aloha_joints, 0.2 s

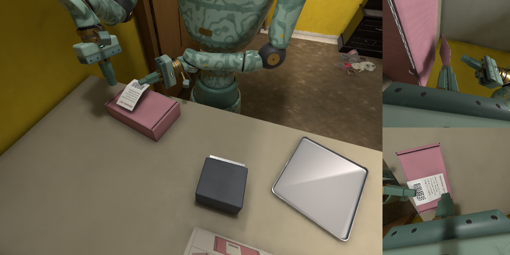R joints 49 13 -33 89 87 -130 -5, 540 -108 182, 17 20 -96, 99 -1 17, 0. L joints 20 9 -68 91 95 50 -14, 450 -81 122, 91 -41 -5, 3 -4 100, 0. Torso joints 372. Base. Camera 775 358 546, -48 -35 -81, -55 84 -3
[0.341, 0.160, -1.193, 1.586, 1.654, 0.871, -0.243, 0.00, 0.857, 0.230, -0.582, 1.559, 1.512, -2.271, -0.080, 0.00, 0.372, 0.000, 0.000, 0.000]

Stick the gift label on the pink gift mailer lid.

[0.342, 0.163, -1.192, 1.589, 1.661, 0.869, -0.246, 0.00, 0.854, 0.231, -0.581, 1.563, 1.510, -2.269, -0.080, 0.00, 0.372, 0.000, 0.000, 0.000]
